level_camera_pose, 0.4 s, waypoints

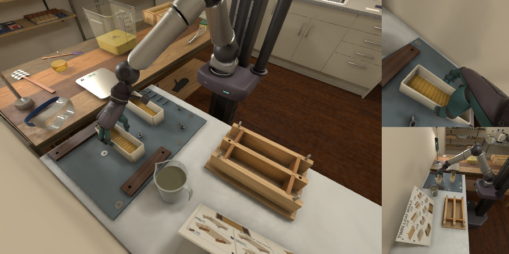R -241 553 420, 0 100 0, -59 0 -81, 60, tips 15 8 125, 24 82 125, 6 82 125, -9 40 62, -21 39 56. Base. Camera 625, 4 76 65, 100 -5 0
R440638355500600500441500419060t500500500i500500500m500500500r500500500l500500500 B500500500

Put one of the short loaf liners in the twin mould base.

R440633355500600500441500419044t501511499i500493499m500494499r500500496l500500497
